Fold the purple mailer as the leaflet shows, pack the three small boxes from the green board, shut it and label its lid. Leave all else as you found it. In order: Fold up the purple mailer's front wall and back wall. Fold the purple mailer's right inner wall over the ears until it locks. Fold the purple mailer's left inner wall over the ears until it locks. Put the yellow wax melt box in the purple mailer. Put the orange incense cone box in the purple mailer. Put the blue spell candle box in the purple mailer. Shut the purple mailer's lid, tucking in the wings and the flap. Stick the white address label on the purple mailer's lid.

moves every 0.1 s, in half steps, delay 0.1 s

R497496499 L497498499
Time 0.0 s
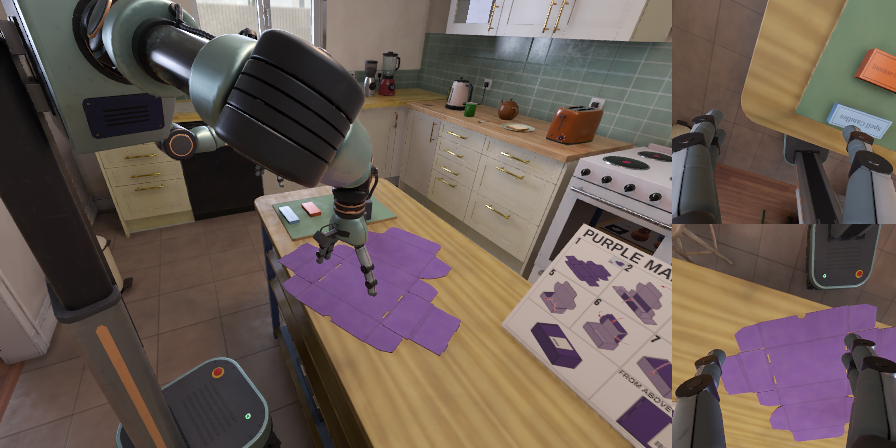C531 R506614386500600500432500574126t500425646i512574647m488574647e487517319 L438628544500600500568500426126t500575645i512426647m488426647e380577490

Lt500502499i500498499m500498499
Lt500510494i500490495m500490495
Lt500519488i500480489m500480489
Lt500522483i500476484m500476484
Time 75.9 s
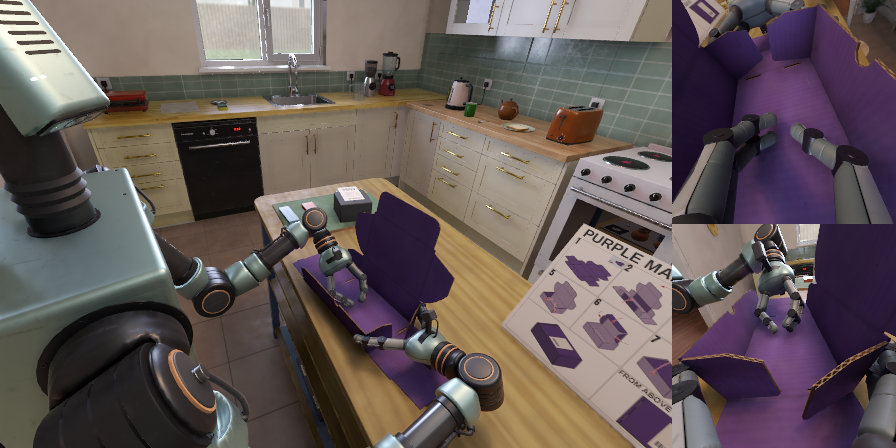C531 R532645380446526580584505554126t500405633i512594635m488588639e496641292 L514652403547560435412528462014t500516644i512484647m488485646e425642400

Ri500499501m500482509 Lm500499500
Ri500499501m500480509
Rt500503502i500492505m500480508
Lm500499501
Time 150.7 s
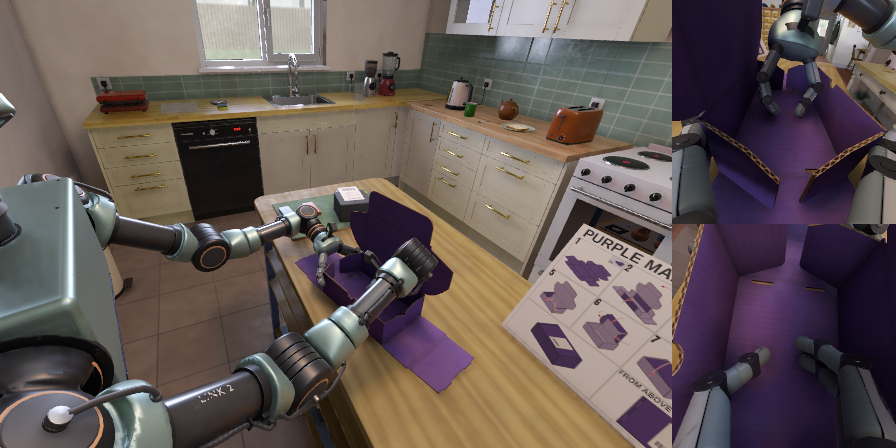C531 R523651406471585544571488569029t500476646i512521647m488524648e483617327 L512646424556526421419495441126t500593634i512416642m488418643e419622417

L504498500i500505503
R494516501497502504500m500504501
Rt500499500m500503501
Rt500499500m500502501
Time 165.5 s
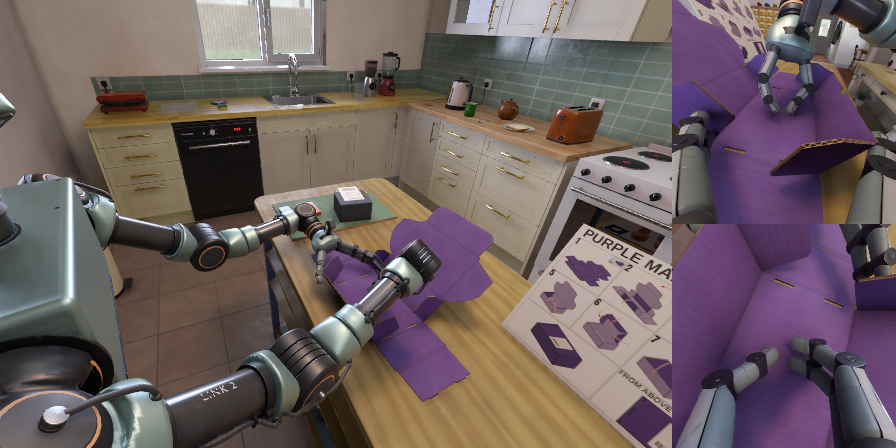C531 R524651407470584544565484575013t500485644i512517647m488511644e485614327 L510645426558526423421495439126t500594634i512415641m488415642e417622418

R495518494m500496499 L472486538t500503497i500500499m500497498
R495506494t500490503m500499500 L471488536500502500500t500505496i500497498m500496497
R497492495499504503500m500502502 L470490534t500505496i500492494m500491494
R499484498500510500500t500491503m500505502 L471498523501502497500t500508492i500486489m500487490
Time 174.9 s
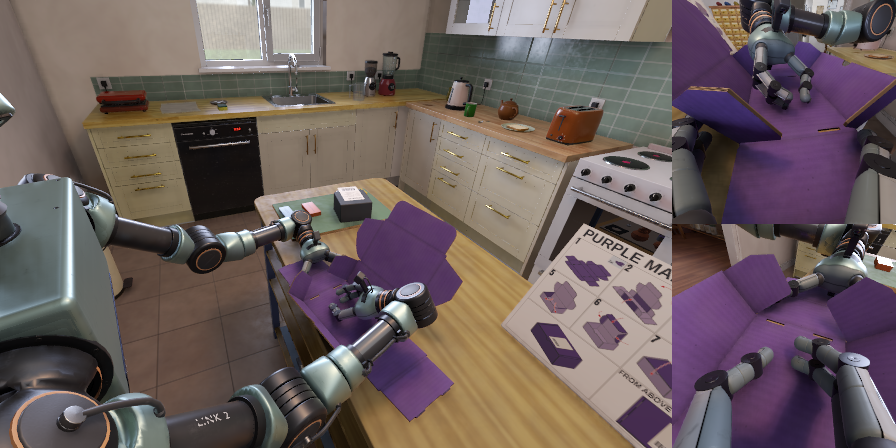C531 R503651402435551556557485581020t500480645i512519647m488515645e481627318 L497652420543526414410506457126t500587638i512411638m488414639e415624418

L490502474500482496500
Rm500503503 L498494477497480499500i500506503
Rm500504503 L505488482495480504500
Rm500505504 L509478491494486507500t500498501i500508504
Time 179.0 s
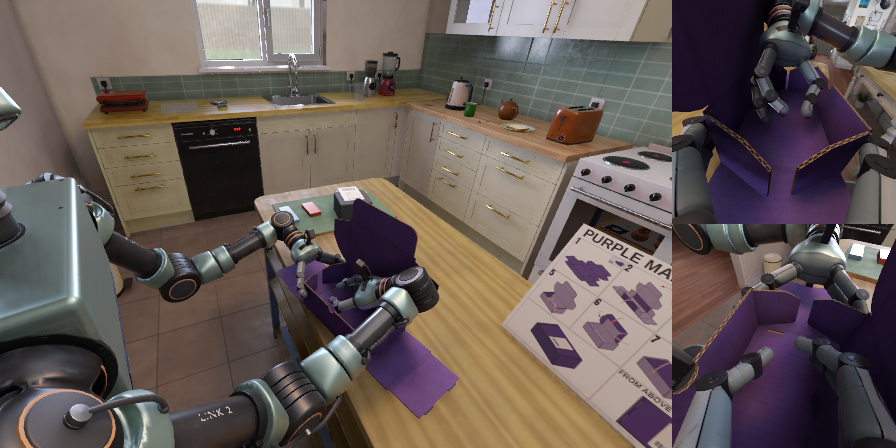C531 R503644401437559550557491582030t500480645i512519647m488533651e480625321 L497645413560526425423494437126t500584640i512421643m488422643e399639408

R531450448506518484500 Lt500501499i500498499m500498499
R543450427510522484500 Li500499500m500499499
R552456413512518488500 Lm500499499
R557468411512508497500 Lt500499501i500502501m500501500
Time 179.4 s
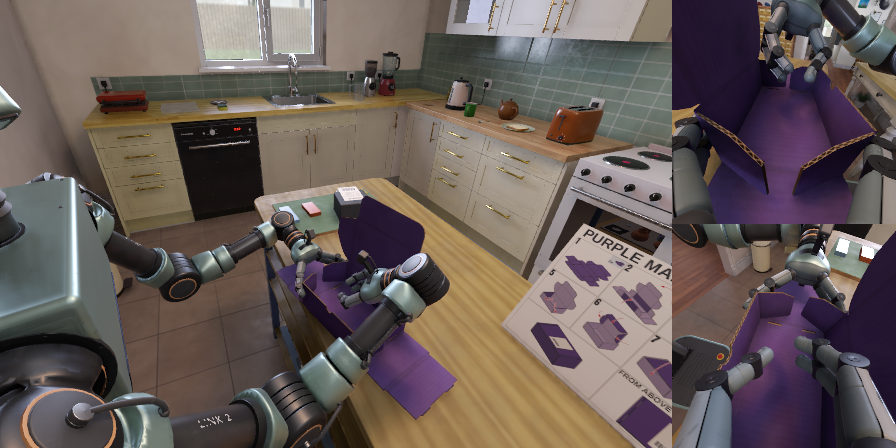C531 R510633391450565557564483575023t500480645i512519647m488520647e481629315 L497645413560526424423494437126t500587637i512416640m488418641e399639408

R549480426509500505500 Lt500496503i500506503m500504502
R527492458 Lt500492504i500509504m500507503
R507498488503498501500 Lt500491505i500509504m500508503
Lt500496503i500504502m500503502
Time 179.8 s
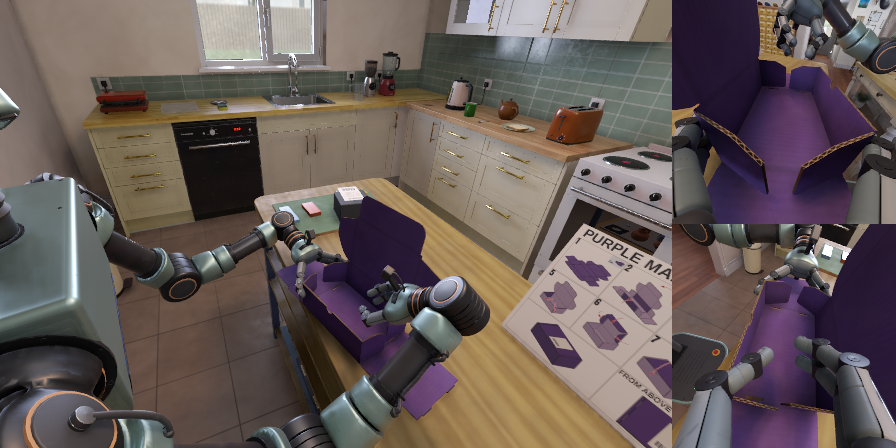C531 R520629377452561563566479572023t500480645i512519647m488520647e489630301 L497645413560526424423494437126t500586638i512417641m488419642e399639408

Lt500499501i500501501m500501501
Lt500501499i500498499m500499500
hold
R500500500 Lt500501499i500499499m500499499
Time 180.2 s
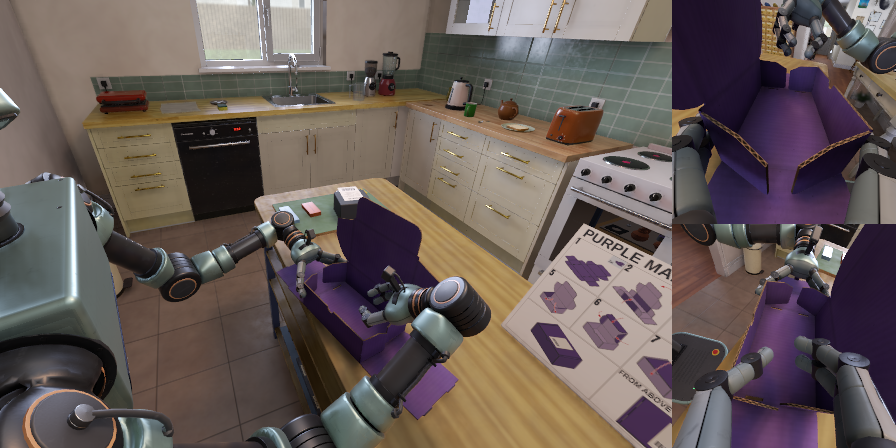C531 R519629377452561563566478572023t500480645i512519647m488520647e489630301 L497645413560526424423494437126t500586639i512418642m488419642e399639408

R498500501 Lm500499499
Li500501501
Lt500496502i500504502m500503501
Lt500492504i500508504m500507503
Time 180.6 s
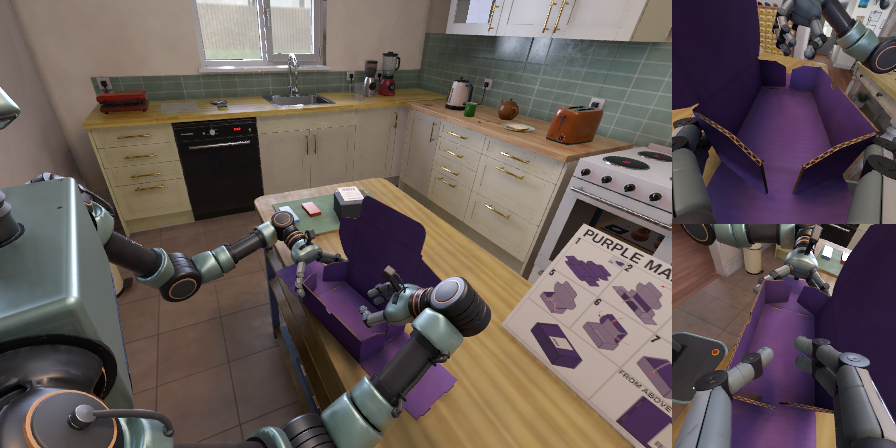C531 R520629378452561563566478572023t500480645i512519647m488520647e489630302 L497645413560526424423494437126t500588637i512415640m488417641e399639408

R500498496499502503500t500496501i500504500m500503500 Lt500488507i500512506m500510505
R516500473489516519500t500488501i500512500m500512500 Lt500485507i500514506m500513505
R532504447477532540500t500480501i500520500m500520500 Lt500489505i500510504m500509504
R543506433470540550500t500483500i500517500 Lt500492504i500506503m500508504
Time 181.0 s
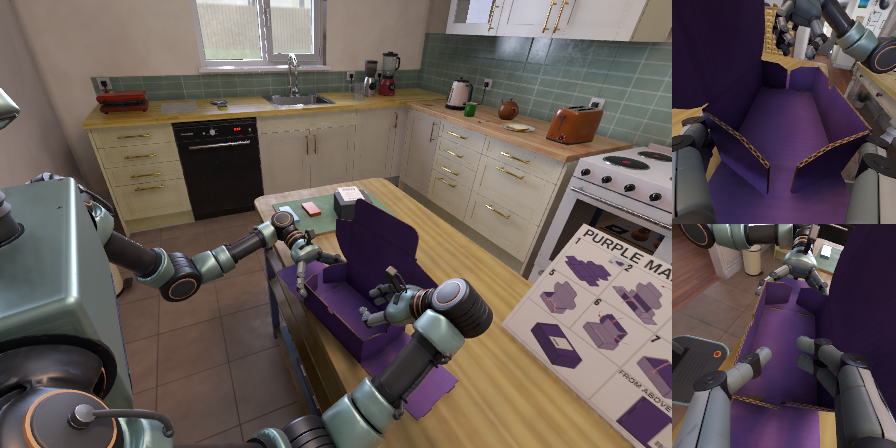C531 R521629376451561563570484570031t500475646i512523647m488523647e490630300 L497645413560526424423494437126t500582641i512423644m488422643e399639408

R544506430469542552500m500511499 Lt500495503i500502501m500506503
R542506436469542550500 L499500498t500497502i500500501m500505503
R540508439466542549500 Lt500498501i500499500m500504502
R538510444464542546500 Lt500498501m500503501
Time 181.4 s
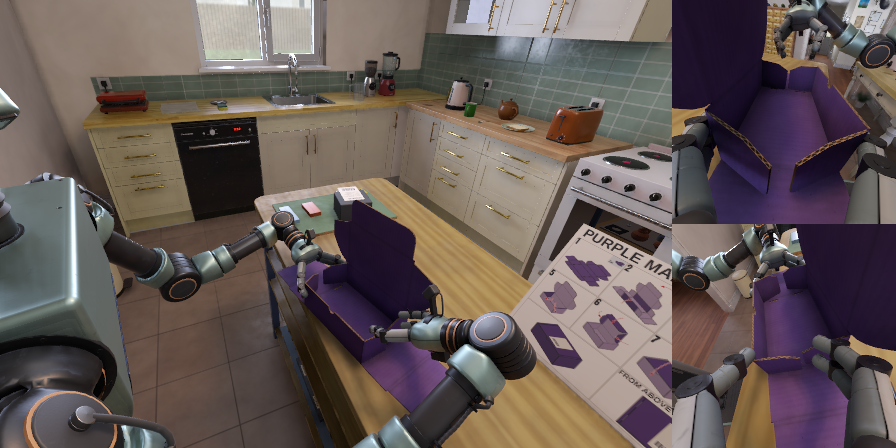C531 R530630362449556565586526545064t500459646i512540647m488540647e497628287 L497645413560526424423494437126t500582641i512422644m488421643e399639409

R535510448463542544500 Lt500499501m500502501
R534512451462542545500 Li500499500
R533514453462542545500 Lm500501501
R534518455461542543500 Lt500498501
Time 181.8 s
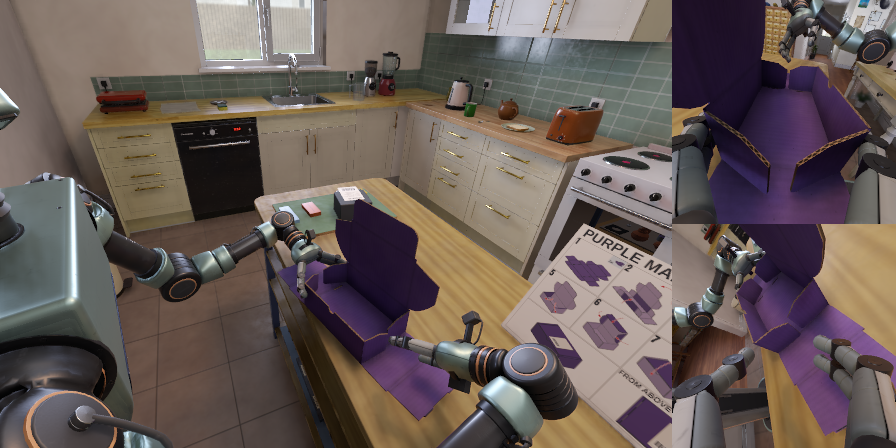C531 R538633351450557565579561507065t500458646i512540647m488541646e500626279 L497645413560526424423494437126t500584640i512420643m488420643e400639408

R537524456461544543500 Lm500501501
R537528456461544543500
R536528459463542542500
R522518472475528527500
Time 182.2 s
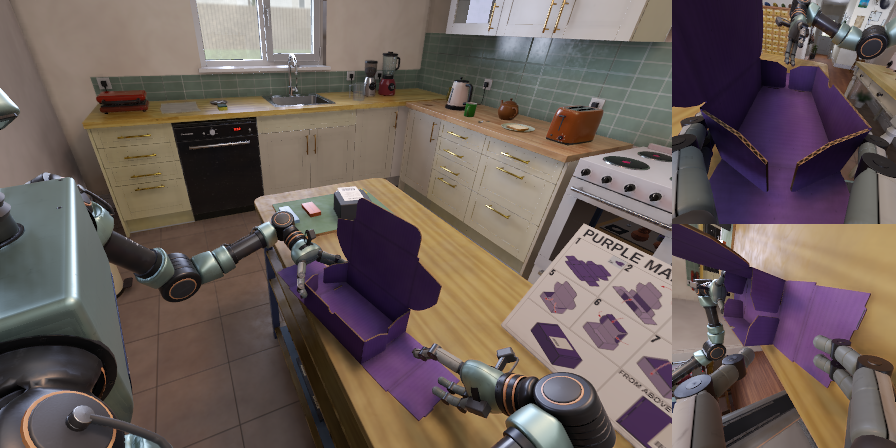C531 R546638342451559564552579466065t500458646i512540647m488541646e503623274 L497645413560526424423494437126t500584640i512418642m488419643e400639408

R506506490489510510500
Lm500502500
hold
hold
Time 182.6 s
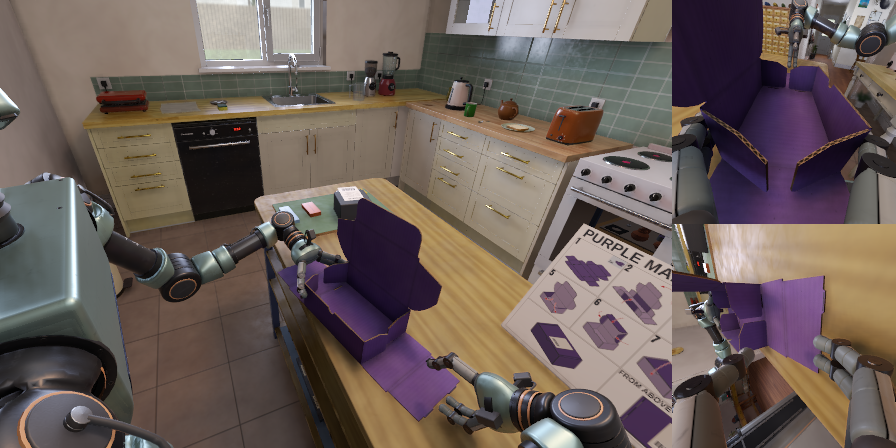C531 R549641338452561563536579451065t500458646i512540647m488541646e505621274 L497645413560526424423494437126t500584640i512418642m488419643e399639408

hold
hold
R496496502
hold
hold
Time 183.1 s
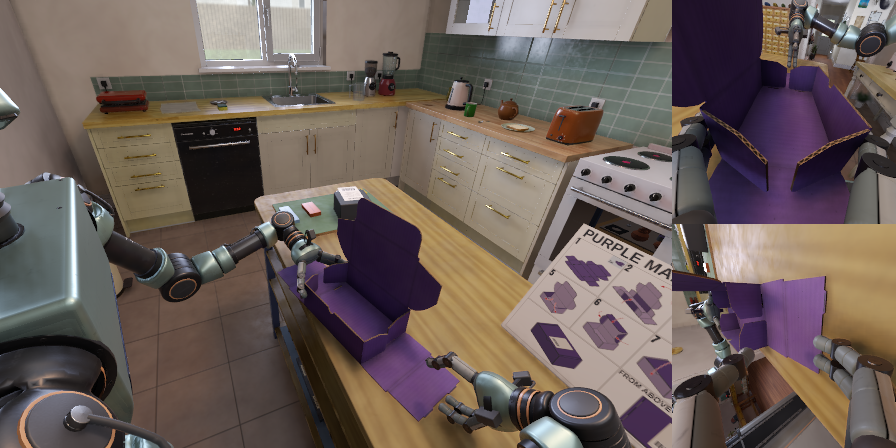C531 R549641338452561563537579451065t500458646i512540647m488541646e504621274 L497645413560526424423494437126t500585640i512418642m488419642e400639408

hold
R499508498
R499518498
R500524500
R498522501
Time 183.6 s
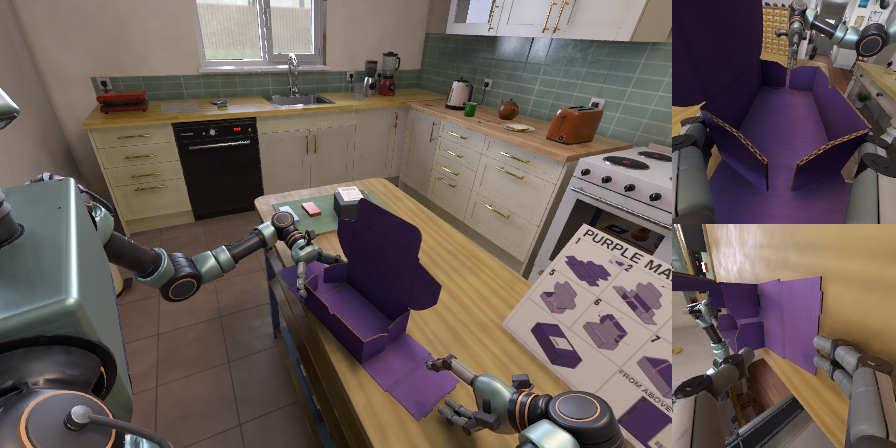C531 R550643338452561563537579452065t500458646i512540647m488541646e504621274 L497645413560526424423494437126t500585640i512418642m488419642e400639408

R494512507
R490504511
R489500514i500501500
R488498512
